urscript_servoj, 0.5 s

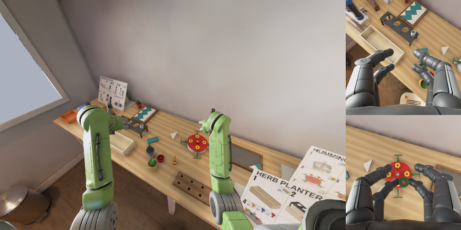R joints 2 -5 51 91 131 122 -126, 603 -242 254, 62 -14 -77, -20 -98 1, 44, tips 18 -30 147, 18 30 147, -18 17 149, -18 -16 148. L joints 7 -27 95 68 40 -119 131, 569 258 328, 64 8 -77, 13 -99 0, 39, tips 18 27 147, 18 -28 147, -18 -28 147, -18 27 146. Torso joints 799. Base. Camera 119 -4 775, 76 -4 -65, -5 -100 0
servoj([0.0270, -0.0867, 0.8947, 1.5969, 2.2856, 2.1290, -2.1942]) # right
rq_move(166) # right
set_thumb([0.018, -0.030, 0.147]) # right
set_index([0.018, 0.030, 0.147]) # right
set_middle([-0.018, 0.017, 0.149]) # right
set_ring([-0.018, -0.016, 0.148]) # right
servoj([0.1204, -0.4718, 1.6596, 1.1955, 0.6982, -2.0787, 2.2881]) # left
rq_move(176) # left
set_thumb([0.018, 0.027, 0.147]) # left
set_index([0.018, -0.028, 0.147]) # left
set_middle([-0.018, -0.028, 0.147]) # left
set_ring([-0.018, 0.027, 0.146]) # left
set_torso([0.799])
set_base([0.000, 0.000, 0.0000])

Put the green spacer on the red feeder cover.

servoj([-0.0258, -0.0168, 0.6424, 1.5210, 2.4435, 1.7606, -1.9290]) # right
rq_move(167) # right
set_index([0.018, 0.030, 0.146]) # right
set_middle([-0.018, 0.005, 0.145]) # right
set_ring([-0.018, -0.004, 0.144]) # right
servoj([0.1206, -0.4734, 1.6603, 1.1969, 0.6990, -2.0792, 2.2883]) # left
rq_move(175) # left
set_ring([-0.018, 0.028, 0.147]) # left
set_base([0.000, 0.000, 0.0001])
